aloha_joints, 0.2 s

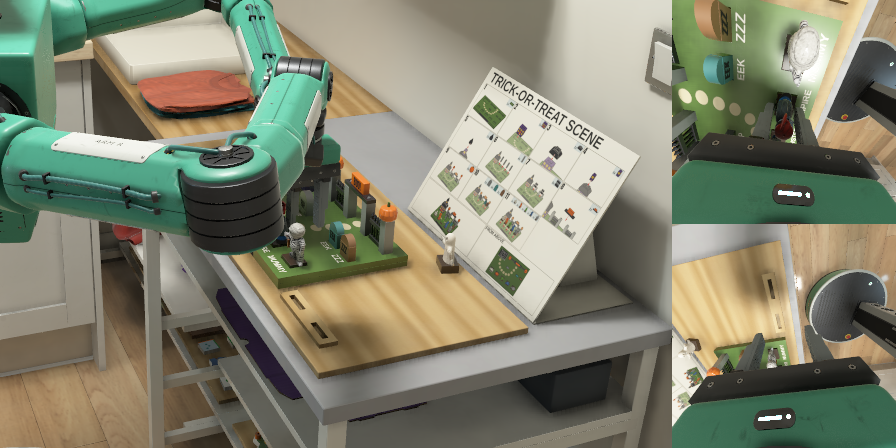R joints 100 42 -93 117 -82 90 -31, 498 -153 982, 0 0 -100, -97 -26 0, 60. L joints 98 27 -109 111 92 -73 8, 501 65 865, 0 0 -100, -96 -27 0, 31. Torso joints 578. Base. Camera 294 -1576 1709, 16 88 -45, 99 -16 5
[1.717, 0.467, -1.910, 1.936, 1.597, -1.273, 0.142, 0.28, 1.749, 0.739, -1.629, 2.042, -1.433, 1.563, -0.534, 0.54, 0.578, 0.000, 0.000, 0.000]

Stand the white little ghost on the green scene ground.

[1.732, 0.471, -1.895, 1.941, 1.616, -1.289, 0.139, 0.33, 1.749, 0.739, -1.629, 2.043, -1.433, 1.563, -0.533, 0.54, 0.578, 0.000, 0.000, 0.000]
